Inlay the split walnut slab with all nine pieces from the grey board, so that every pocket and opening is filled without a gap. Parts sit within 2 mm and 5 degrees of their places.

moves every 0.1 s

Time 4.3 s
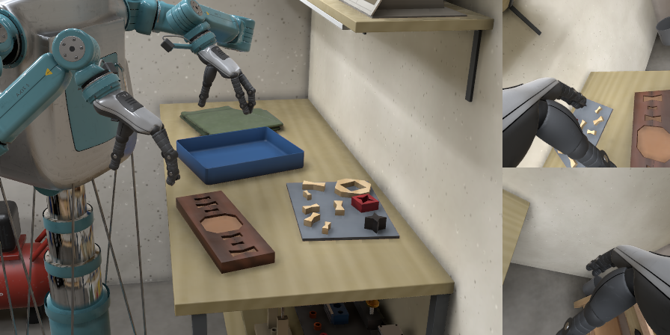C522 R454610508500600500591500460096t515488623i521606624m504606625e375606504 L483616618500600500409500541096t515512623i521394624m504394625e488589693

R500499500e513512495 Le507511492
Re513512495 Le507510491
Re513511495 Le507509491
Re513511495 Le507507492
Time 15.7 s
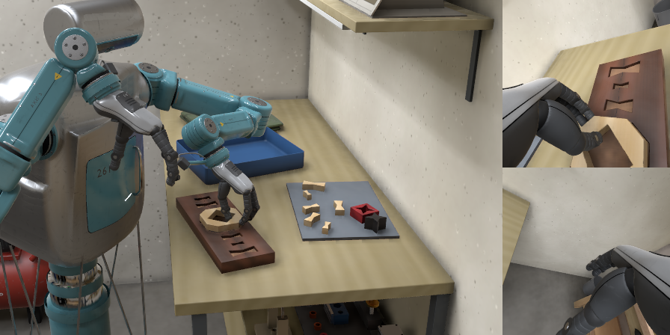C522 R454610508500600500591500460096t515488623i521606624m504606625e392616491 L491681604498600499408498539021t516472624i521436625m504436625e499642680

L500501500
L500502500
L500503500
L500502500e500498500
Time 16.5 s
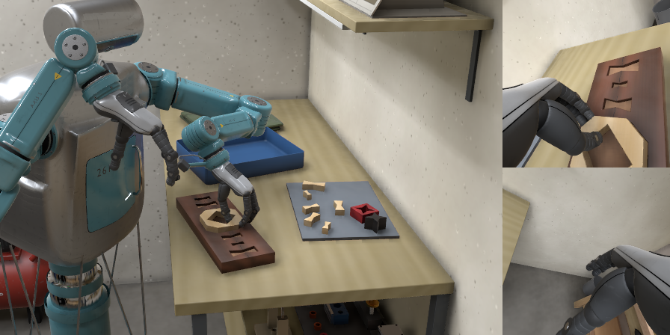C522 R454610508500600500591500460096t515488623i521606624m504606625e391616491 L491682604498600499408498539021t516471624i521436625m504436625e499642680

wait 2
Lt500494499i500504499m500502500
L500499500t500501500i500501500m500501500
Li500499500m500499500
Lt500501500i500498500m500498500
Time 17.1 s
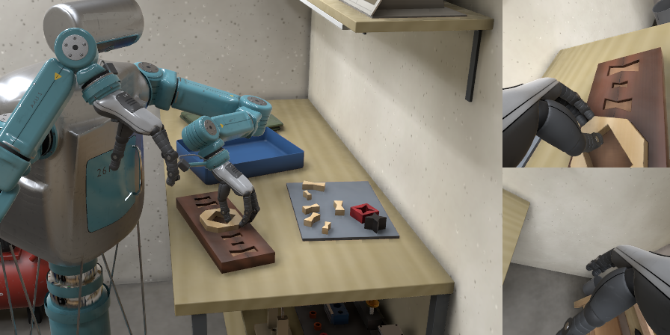C522 R454610508500600500591500460096t515488623i521606624m504606625e391616491 L491682604498600499408498539025t515474624i521434625m504434625e499642680

Lt500501500i500498500m500497500
L500499500t500502500i500497500m500497500
L500494500500502500500t500509500i500491500m500491500
L500489500500505500500t500514500i500486500m500487500
L500489500500510500500t500513500i500487500m500487500
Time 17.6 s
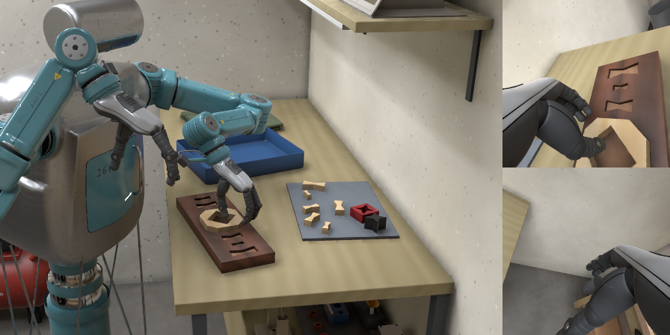C522 R454610508500600500591500460096t515488623i521606624m504606625e391616491 L491679604498600499410498543045t515483624i521423626m504423625e500641681

L499493500500515500500
L498495501499517500500
L497497502499518500500
L497497502500518499500
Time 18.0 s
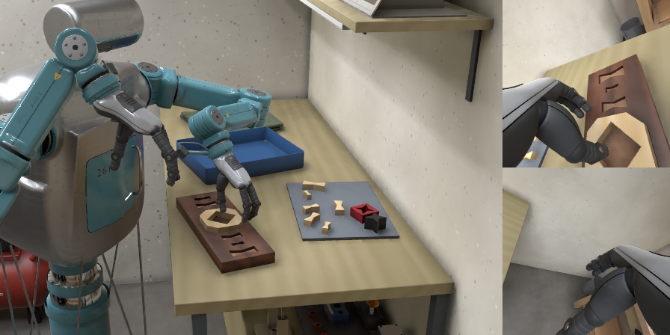C522 R454610508500600500591500460096t515488623i521606624m504606625e391616491 L490677604498600499424499564056t515489624i521418625m504418625e500638688

L497498501500518499500
L496498501500518500500
L496499502500518500500e499493516
L496499502500517500500e499493515
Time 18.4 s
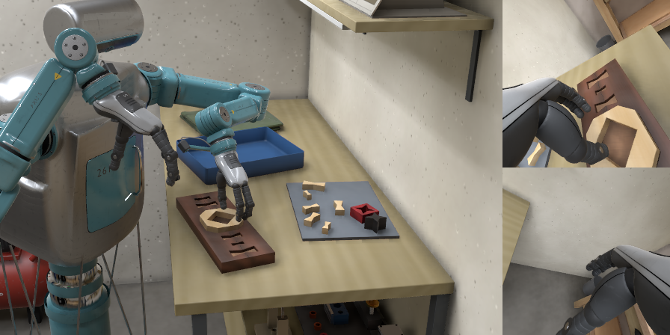C522 R454610508500600500591500460096t515488623i521606624m504606625e391616491 L488677605499600500443499582056t515489624i521418625m504418625e499636694

L496499502500517500500e498494514
L496499502499518500500
L496500502500518500500
L496501502500517500500
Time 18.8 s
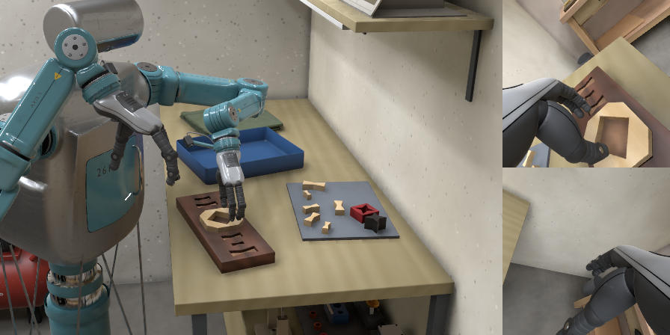C522 R454610508500600500591500460096t515488623i521606624m504606625e391616491 L486676606499600500466500594056t515489624i521418625m504418625e498634699

L496500502500517500500
L496500502500518500500
L496500502500518500500
L496500502500518500500
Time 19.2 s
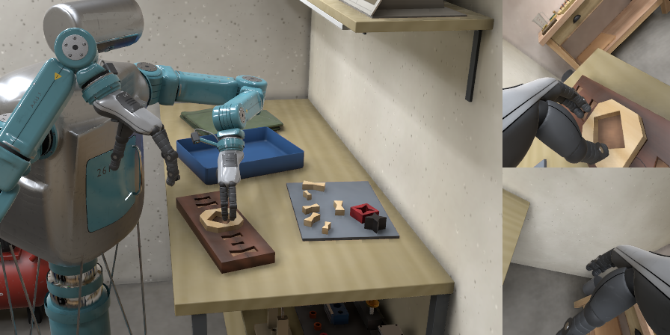C522 R454610508500600500591500460096t515488623i521606624m504606625e391616491 L484676607499600500492500600056t515489624i521418625m504418625e497633702

L496500502499518500500
L496500502500518500500
L495500502500518500500
L495500501500518500500
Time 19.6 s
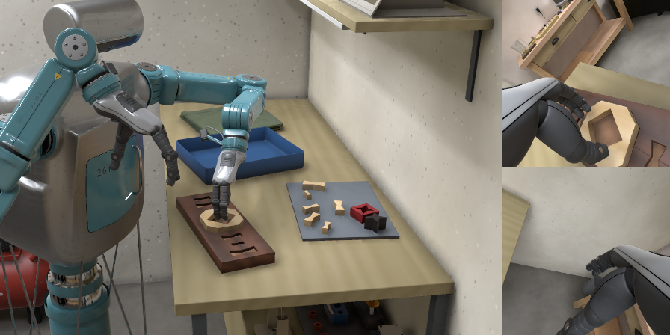C522 R454610508500600500591500460096t515488623i521606624m504606625e391616491 L483676607499600500515500599056t515489624i521418625m504418625e497632702

L496500502500517499500
L497502502500515499500e502498497
L497504501500512500500
L498503501500507500500
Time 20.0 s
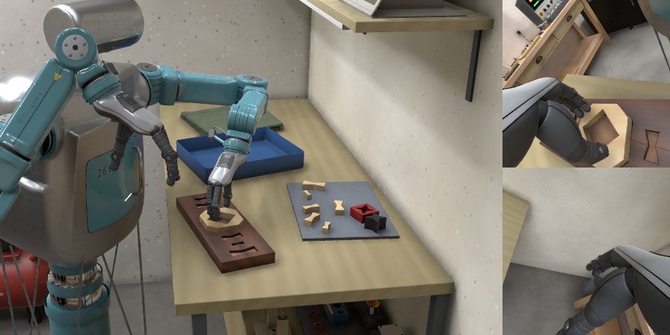C522 R454610508500600500591500460096t515488623i521606624m504606625e392616491 L481677608500600500536500593056t515489624i521418625m504418625e498632701

L500501501500503500500
L500500500
hold
hold
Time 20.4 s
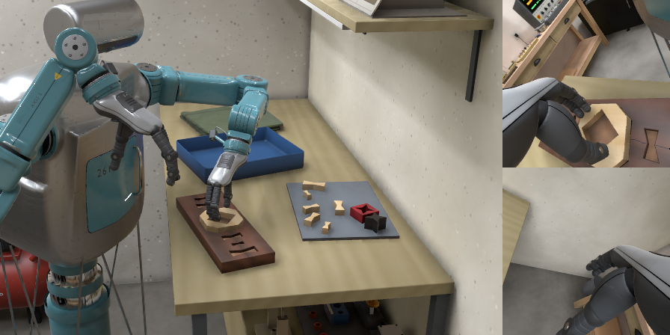C522 R454610508500600500591500460096t515488623i521606624m504606625e392616491 L481677608500600500538500592056t515489624i521418625m504418625e498632701

L500503500
L500506501
L501509501
L501510501501500500500
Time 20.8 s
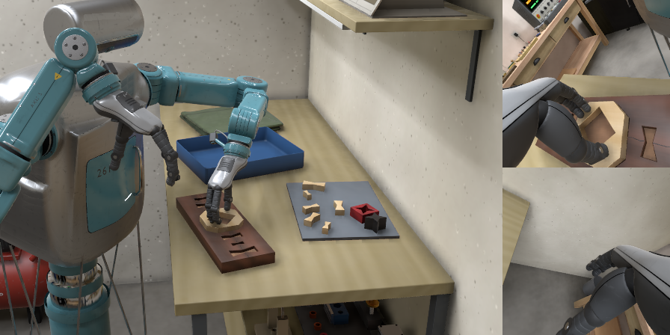C522 R454610508500600500591500460096t515488623i521606624m504606625e392616491 L481680608500600500538500592056t515489624i521418625m504417625e498633701

L500510501
L500510501
L500511502
L500514503502500500500
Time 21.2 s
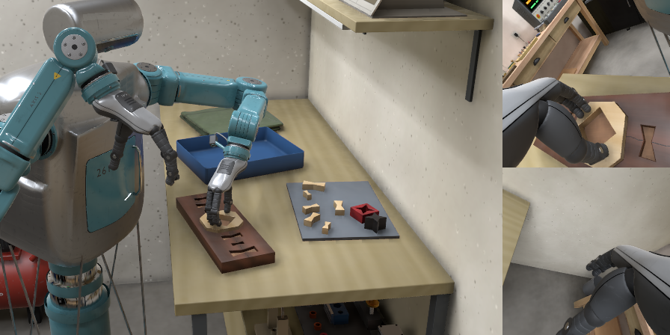C522 R454610508500600500591500460096t515488623i521606624m504606625e391616491 L481681608500600499538501592056t515489624i521419625m504418625e497634701

hold
Lm501499501
Lt500500501i501498501
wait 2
L502500502502498500500t499504500i500494500m500495500
L506487501502495500500t499505500i500493500m500494500
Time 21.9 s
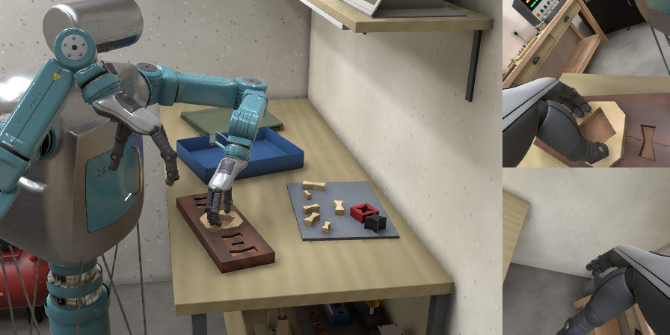C522 R454610508500600500591500460096t515488623i521606624m504606625e391616491 L481681608500600500538500593056t515488625i521418626m504417625e497634701

L514485501501489499500m500495501
L519490503500484499500t500501500i500499500m500499500
L523497505500482500500i500502500m500501500
L525499505499481500500e496494511
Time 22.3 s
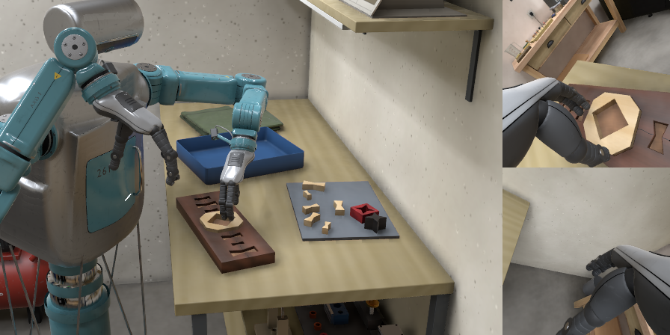C522 R454610508500600500591500460096t515488623i521606624m504606625e392616491 L489677610500600501518499598065t515493625i521413626m504413625e497631704

L524500504499481499500
L523500504500482499500
L523501505500482500500
L524501505500481500500
